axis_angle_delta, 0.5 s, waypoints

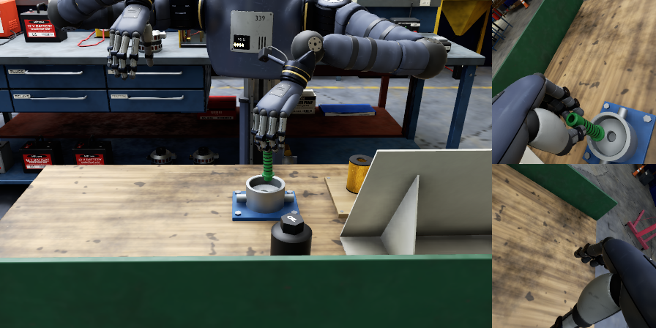R 472 -190 290, 0 0 -100, 100 0 0, 96, tips 15 -12 123, 21 106 124, 4 106 125, -13 107 122, -28 104 102. L 550 124 160, 5 -3 -100, -88 46 -6, 11, tips 15 -34 123, 22 -60 125, 3 -60 124, -13 -55 122, -28 -57 109. Camera 1455 265 551, -88 -18 -43, -21 98 1

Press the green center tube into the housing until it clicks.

right position: 0.0 0.0 0.0
left position: -0.4 -0.5 -1.7; rotation: -0.54 0.80 -0.27 0.2; gripper: 0.0; thumb: 0.2 -1.7 -0.6; index: -0.2 1.3 -0.4; middle: 0.1 0.6 -0.2; ring: 0.0 0.0 0.0; little: 0.0 0.0 0.0
